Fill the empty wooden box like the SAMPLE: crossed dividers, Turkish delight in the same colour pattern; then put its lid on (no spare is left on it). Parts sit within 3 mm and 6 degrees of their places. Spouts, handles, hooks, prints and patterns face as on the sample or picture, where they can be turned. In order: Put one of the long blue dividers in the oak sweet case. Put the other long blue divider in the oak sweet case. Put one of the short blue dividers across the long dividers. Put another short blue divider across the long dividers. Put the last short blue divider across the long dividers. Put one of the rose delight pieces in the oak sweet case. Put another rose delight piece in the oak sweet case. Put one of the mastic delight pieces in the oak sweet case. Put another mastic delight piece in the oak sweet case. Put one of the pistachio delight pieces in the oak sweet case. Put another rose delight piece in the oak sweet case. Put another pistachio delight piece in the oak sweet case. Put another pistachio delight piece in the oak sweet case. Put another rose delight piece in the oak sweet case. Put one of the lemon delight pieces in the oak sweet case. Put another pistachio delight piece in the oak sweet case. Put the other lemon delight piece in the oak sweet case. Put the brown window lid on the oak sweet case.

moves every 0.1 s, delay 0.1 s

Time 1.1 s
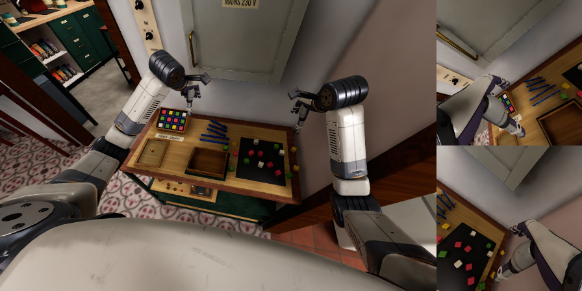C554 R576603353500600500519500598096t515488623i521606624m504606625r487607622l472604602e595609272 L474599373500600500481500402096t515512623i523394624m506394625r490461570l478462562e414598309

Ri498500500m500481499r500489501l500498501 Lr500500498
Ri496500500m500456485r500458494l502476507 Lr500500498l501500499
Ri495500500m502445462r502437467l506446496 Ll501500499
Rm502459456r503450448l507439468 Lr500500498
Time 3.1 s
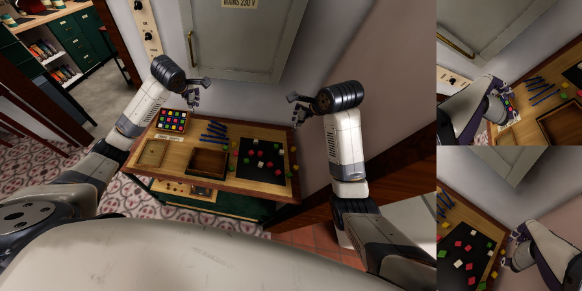C554 R576606353500600500519500598021t515522624i515571625m506544574r490540566l479539560e593611271 L473602373500600500481500402021t515473625i524438626m506436626r490460566l479461560e412599308

Lt500496500 B499547454
Rm500500501 Lt500500499m500501500 B496554448
Lt500495499i500504499m500504499r500500499l500500499 B494555447
Rr500500501 Lt500498500i500501500m500501500l500501500 B494549452
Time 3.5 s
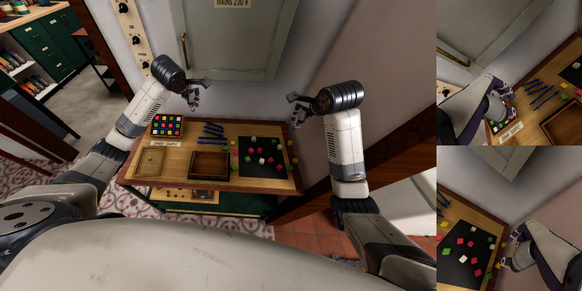C554 R577606353500600500519500598021t515521624i516572625m506544574r490540566l479539559e595611270 L474603373500600500481500402014t515469624i524440625m506439625r490460566l479461559e414599307

B494537462
B495522476
Li500499500
Ll500499500
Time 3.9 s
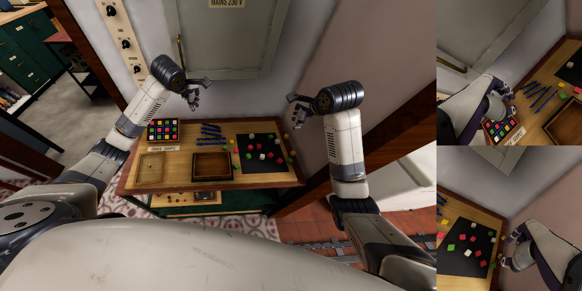C554 R577606353500600500519500598021t515521624i516572625m506544575r490540566l479539559e596611270 L474602373500600500481500402012t515467624i524440626m506440625r490460566l479462560e414599307

hold
hold
Lr500500501
hold
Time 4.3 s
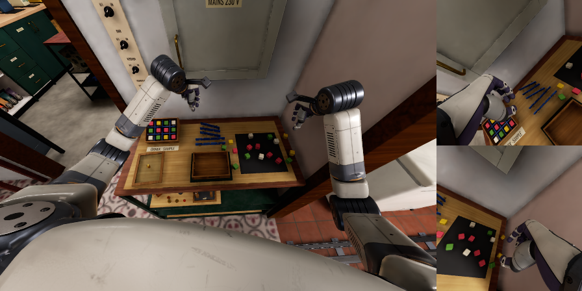C554 R576606353500600500519500598021t515521624i516572625m506544575r490540566l479539559e594611270 L474602373500600500481500402012t515467624i524439625m506440625r490460566l478461560e413599307

hold
hold
hold
hold
